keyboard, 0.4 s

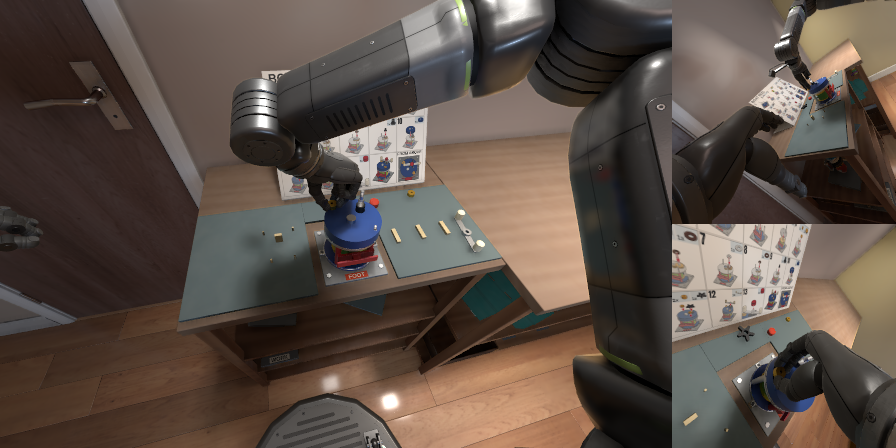R 4 328 340, 4 100 0, 77 -3 63, 10, tips 15 35 124, 25 59 126, 6 59 125, -10 43 56, -22 42 51. L -405 274 146, 39 87 31, -68 50 -53, 96, tips 15 12 123, 21 -106 124, 4 -106 125, -13 -107 122, -28 -104 102. Base. Head -13 40. Camera 460, 3 76 65, 100 -4 0

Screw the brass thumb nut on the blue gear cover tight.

R> a1 i2 e32 l1 x1 thumb -4 -21 8 index 3 13 5 middle 0 8 4
